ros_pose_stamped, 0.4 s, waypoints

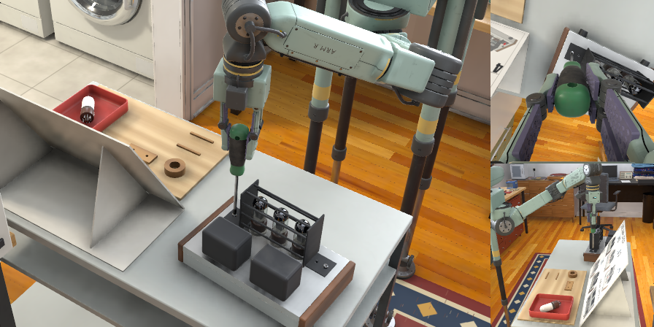R 723 -73 225, 1 0 -100, -23 97 0, 31. Base. Camera 1631 356 1037, -69 -32 -65, -45 89 4
pose: {position: {x: 0.7234, y: -0.0730, z: 0.2254}, orientation: {x: -0.116, y: 0.993, z: 0.000, w: 0.004}}
gripper: {position: 0.0311}
base: {forward: 0.0000, left: 0.0000, turn_left: 0.000}

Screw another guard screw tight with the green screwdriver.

pose: {position: {x: 0.7240, y: -0.0711, z: 0.2243}, orientation: {x: 0.339, y: 0.941, z: 0.001, w: 0.000}}
gripper: {position: 0.0194}
base: {forward: 0.0000, left: 0.0002, turn_left: 0.000}
